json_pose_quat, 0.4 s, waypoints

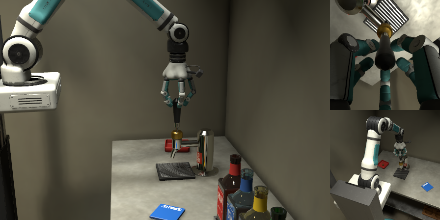R 589 -33 278, 0 -1 -100, -96 27 0, 40, tips 0 -28 146, 26 -9 147, 16 23 147, -16 23 146, -27 -9 147. Camera 264 -1392 623, 19 95 -26, 98 -20 0
{"arm": {"position": [0.589, -0.033, 0.278], "rotation": [0.003, 0.605, -0.797, 0.001], "gripper": 0.040, "thumb": [0.000, -0.028, 0.146], "index": [0.026, -0.009, 0.147], "middle": [0.016, 0.023, 0.147], "ring": [-0.016, 0.023, 0.146], "little": [-0.027, -0.009, 0.147]}}

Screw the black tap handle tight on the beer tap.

{"arm": {"rotation": [-0.002, 0.613, -0.790, 0.001], "gripper": 0.036, "thumb": [0.000, -0.026, 0.146], "index": [0.024, -0.008, 0.147], "middle": [0.014, 0.020, 0.147], "ring": [-0.015, 0.021, 0.146], "little": [-0.024, -0.008, 0.147]}}
